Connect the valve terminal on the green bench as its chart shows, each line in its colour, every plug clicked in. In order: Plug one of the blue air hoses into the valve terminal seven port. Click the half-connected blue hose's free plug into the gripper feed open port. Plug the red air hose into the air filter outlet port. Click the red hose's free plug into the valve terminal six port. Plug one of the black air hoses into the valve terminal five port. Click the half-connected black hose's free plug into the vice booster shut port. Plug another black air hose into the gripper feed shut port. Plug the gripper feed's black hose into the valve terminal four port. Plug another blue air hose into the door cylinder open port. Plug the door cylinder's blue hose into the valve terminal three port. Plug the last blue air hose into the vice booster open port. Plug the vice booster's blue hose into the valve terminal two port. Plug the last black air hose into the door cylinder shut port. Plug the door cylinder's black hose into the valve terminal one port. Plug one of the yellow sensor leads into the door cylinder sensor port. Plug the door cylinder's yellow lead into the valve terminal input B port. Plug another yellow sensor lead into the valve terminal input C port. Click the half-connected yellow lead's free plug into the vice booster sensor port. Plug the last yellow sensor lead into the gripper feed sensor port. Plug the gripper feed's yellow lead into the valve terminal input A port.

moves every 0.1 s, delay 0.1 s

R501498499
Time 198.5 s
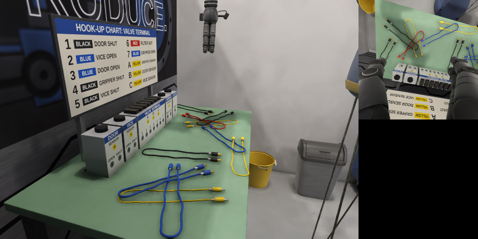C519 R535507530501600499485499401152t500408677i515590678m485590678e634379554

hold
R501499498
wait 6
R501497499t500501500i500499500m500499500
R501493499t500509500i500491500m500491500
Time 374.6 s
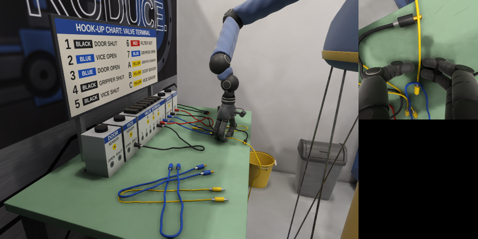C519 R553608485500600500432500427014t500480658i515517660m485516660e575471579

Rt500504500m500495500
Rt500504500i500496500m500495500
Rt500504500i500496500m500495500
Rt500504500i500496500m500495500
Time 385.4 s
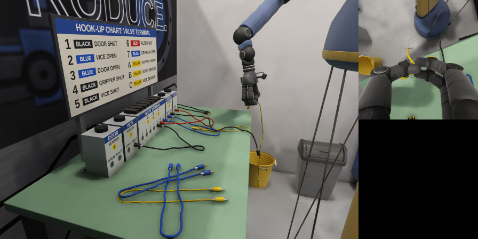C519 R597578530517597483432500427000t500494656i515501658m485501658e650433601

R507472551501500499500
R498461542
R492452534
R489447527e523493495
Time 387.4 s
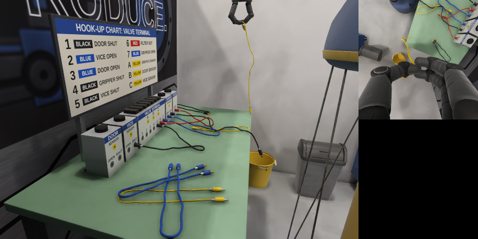C519 R585475587500600500400500502000t500495656i515501658m485501658e692380580

R500462503500508500500e498449472
R500467502500506500500e496453472
R500471501500504500500e496460475
R500477501500503500500e495467478
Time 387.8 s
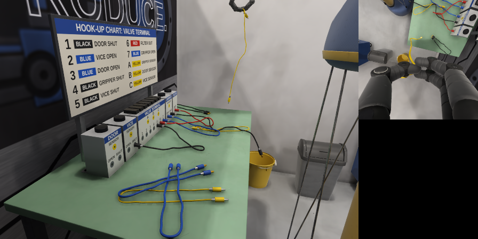C519 R585461589500600500401500514000t500495656i515501658m485501658e691360569

R500481501e497479485
R500488500e499492494
R500495499499500501500
R501499499
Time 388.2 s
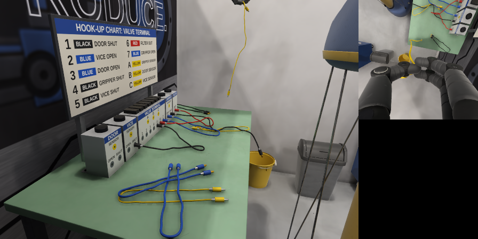C519 R584452590500600501402500518000t500495656i515501658m485501658e690349562

hold
hold
hold
R500498497
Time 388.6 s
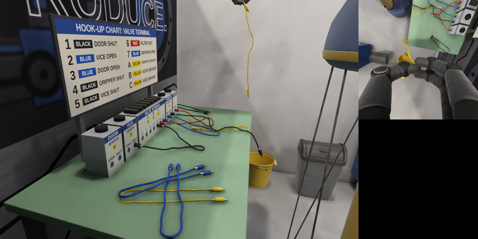C519 R584452590500600500402500518000t500495656i515501658m485501658e690350562

R500498497
R500498497
hold
hold
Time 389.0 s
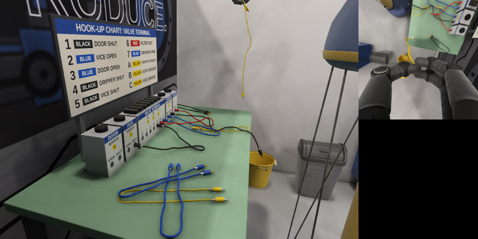C519 R584452590500600500402500518000t500495656i515501658m485501658e690350562

hold
hold
hold
hold
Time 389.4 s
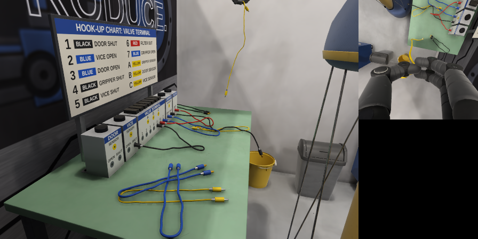C519 R584452590500600500402500518000t500495656i515501658m485501658e690350562

hold
hold
hold
hold
